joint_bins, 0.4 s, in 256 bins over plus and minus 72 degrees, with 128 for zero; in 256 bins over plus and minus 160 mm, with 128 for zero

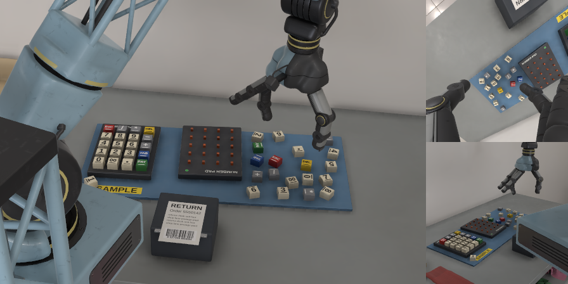R joints 38 33 21 113 -15 38 -79, 625 -204 204, 1 4 -100, 32 95 4, 106, tips 0 -70 176, 30 125 157, 0 60 178, -30 125 157. Torso joints 581. Camera -520 -524 998, 75 32 -58, 41 -91 3

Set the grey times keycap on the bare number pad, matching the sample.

125 133 123 126 132 124 141 127 128 136 128 128 128 128 128 116 122 128 128 128 128
